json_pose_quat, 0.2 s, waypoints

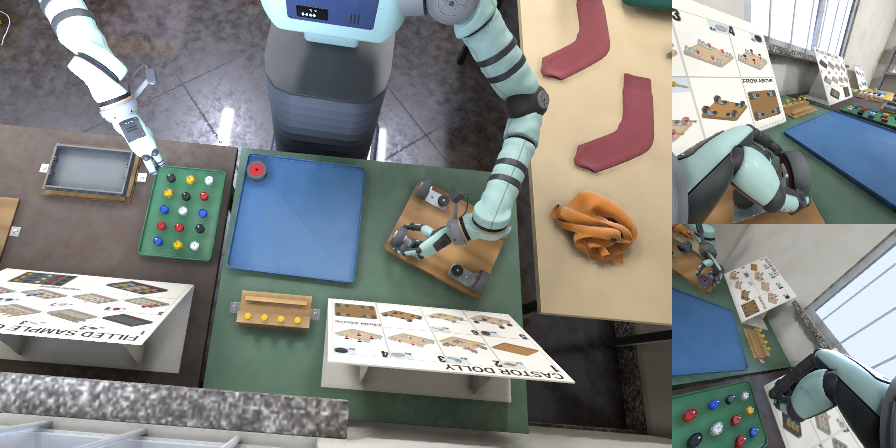R 472 -296 212, 14 9 -99, 81 57 17, 0, tips 9 36 102, 19 38 104, 3 42 106. L 499 229 46, -29 -72 -63, -93 37 0, 31, tips 13 -9 104, 13 -67 105, 5 -38 53. Base. Camera 841 56 1065, -33 2 -94, -13 99 6
{"right": {"position": [0.472, -0.296, 0.212], "rotation": [0.044, 0.459, 0.884, 0.071], "gripper": 0.000, "thumb": [0.009, 0.036, 0.102], "index": [0.019, 0.038, 0.104], "middle": [0.003, 0.042, 0.106]}, "left": {"position": [0.499, 0.229, 0.046], "rotation": [0.356, 0.505, -0.748, 0.241], "gripper": 0.031, "thumb": [0.013, -0.009, 0.104], "index": [0.013, -0.067, 0.105], "middle": [0.005, -0.038, 0.053]}, "base": [0.000, 0.000, 0.000]}

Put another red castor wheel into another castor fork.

{"right": {"thumb": [0.009, 0.037, 0.102], "index": [0.018, 0.037, 0.104], "middle": [0.003, 0.041, 0.105]}, "left": {"gripper": 0.032, "index": [0.012, -0.068, 0.105], "middle": [0.005, -0.037, 0.053]}}
